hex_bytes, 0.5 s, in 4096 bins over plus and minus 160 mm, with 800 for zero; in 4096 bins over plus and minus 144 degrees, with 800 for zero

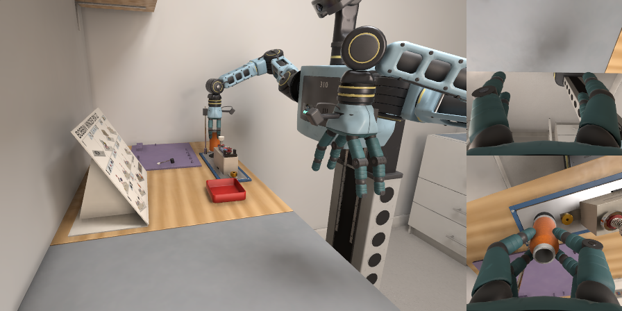R -81 297 1298, 0 100 0, 5 0 -100, 23, tips 19 -20 130, 19 20 130, -19 20 130, -19 -19 130. L 212 187 505, 0 100 0, -31 0 95, 112, tips 19 66 131, 19 -66 131, -19 -66 131, -19 66 131. Base. Camera 406, 1 29 96, 100 -2 0

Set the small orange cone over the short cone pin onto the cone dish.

8078048F3800800804ECD800800800800800800800800800800800800800800800800800800000800800800800800800800800800800800800800800800
